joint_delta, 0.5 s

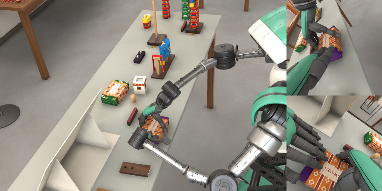R joints 96 -7 -84 64 52 -77 74, 583 184 814, -11 11 -99, 99 3 -11, 96, tips 16 -12 123, 21 104 125, 4 103 126, -12 103 122, -28 101 104. L joints 46 45 -7 89 78 -94 -59, 556 325 810, 7 5 -100, -33 94 2, 32, tips 56 -104 74, 27 -144 95, 4 -156 98, -18 -145 98, -40 -123 86. Torso joints 146. Base. Camera 59 1160 1913, 38 -67 -63, -91 -41 -11

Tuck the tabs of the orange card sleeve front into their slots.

R501499500501500499500500t500501500i499497501m500500500r500500500l500500500 L546498471506482465535492t500500500i500502502m501516517r500500500l500500500 B500500500
